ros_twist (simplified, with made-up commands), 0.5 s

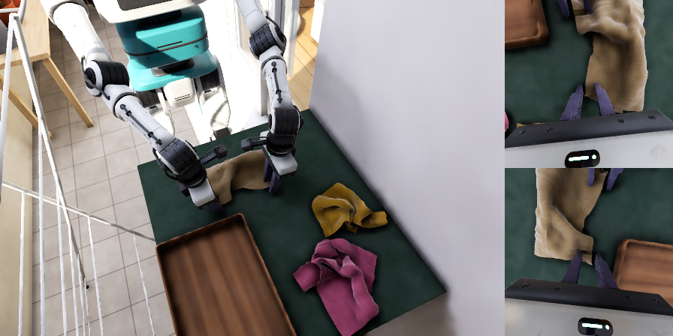R 614 -35 15, -2 19 -98, 100 1 -2, 31. L 614 137 14, -3 -10 -99, -100 0 3, 30. Base. Camera 1050 -75 784, -54 19 -82, 38 92 -3

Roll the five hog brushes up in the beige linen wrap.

right_twist: {linear: {x: -0.015, y: 0.000, z: 0.000}, angular: {x: 0.00, y: 0.00, z: -0.01}}
right_gripper: {position: 0.018}
left_twist: {linear: {x: -0.015, y: -0.001, z: 0.000}, angular: {x: 0.00, y: 0.00, z: 0.00}}
left_gripper: {position: 0.015}
cmd_vel: {linear: {x: 0.000, y: 0.000}, angular: {z: 0.000}}
